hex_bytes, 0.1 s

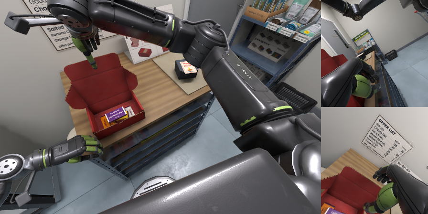R -238 256 396, -7 99 12, -49 -14 86, 68, tips 16 5 125, 21 88 126, 3 89 125, -13 89 121, -28 90 109. L -241 508 146, 49 86 16, -71 50 -49, 6, tips 15 -36 124, 21 -58 126, 4 -58 125, -12 -58 122, -28 -60 109. Base. Head -20 54. Camera 1432, 0 81 59, 100 0 0

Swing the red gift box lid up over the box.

81A9278257CF8017FF48C8008008008008008008008008008008008008008008007D97588BE7FB806809EF5800800800800800800800800800800800800800800800800800800800800
